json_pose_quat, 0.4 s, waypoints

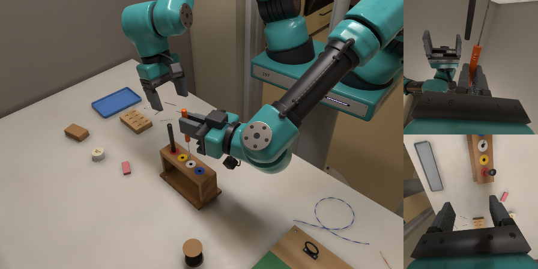R 683 -107 204, 2 26 -96, 100 -9 0, 70. L 740 15 222, 19 -98 0, 98 19 0, 11. Camera 1120 442 690, -52 -54 -66, -67 74 -7
{"right": {"position": [0.683, -0.107, 0.204], "rotation": [0.090, -0.733, -0.668, -0.097], "gripper": 0.070}, "left": {"position": [0.740, 0.015, 0.222], "rotation": [0.544, 0.449, 0.547, -0.451], "gripper": 0.011}}

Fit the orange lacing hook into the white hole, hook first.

{"right": {"rotation": [0.091, -0.732, -0.668, -0.097]}, "left": {"position": [0.741, 0.017, 0.212], "gripper": 0.008}}
